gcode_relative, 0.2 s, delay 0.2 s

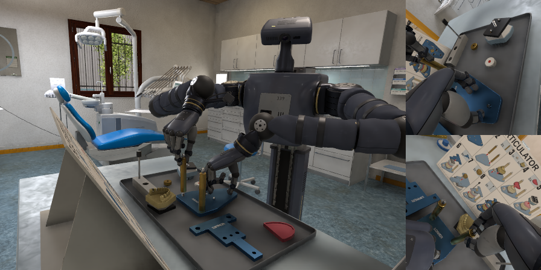R 554 -60 126, 0 0 -100, 100 8 0, 4, tips 16 34 124, 16 61 125, 7 45 63, -10 44 56, -22 42 51. L 468 9 33, 0 0 -100, -49 87 0, 40, tips 15 -19 124, 24 -74 125, 6 -74 125, -9 -40 66, -22 -39 59. Camera 1031 389 330, -76 -61 -20, -63 77 3

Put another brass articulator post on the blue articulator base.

T1 G91 G1 X-0.9 Y0.6 Z-3.2 A0.0 B0.0 C0.0 S0.0
T2 G91 G1 X0.0 Y0.0 Z0.0 A0.0 B0.0 C0.0 S40.0
